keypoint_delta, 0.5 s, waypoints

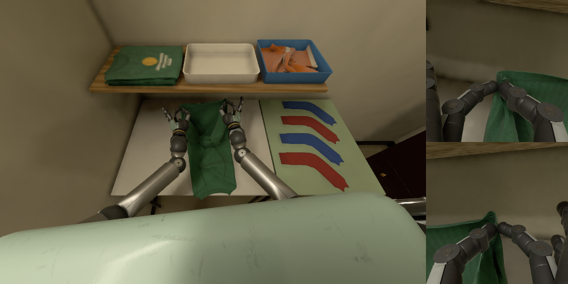R 77 576 587, -16 1 99, 99 -1 16, 0, tips 0 -9 145, 23 78 145, 0 8 148, -23 77 145. L -173 586 549, -9 5 99, 99 -5 9, 0, tips 0 10 143, 23 -84 143, 0 -6 146, -23 -86 142. Base. Head -6 59. Camera 1595, 0 86 52, 100 0 0

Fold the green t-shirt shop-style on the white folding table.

R493534537503510500503510499t500532479i500500500m500453460r500500500 L496535536497509500497510499t500470481i500495496m500544463r500499500 B500500500
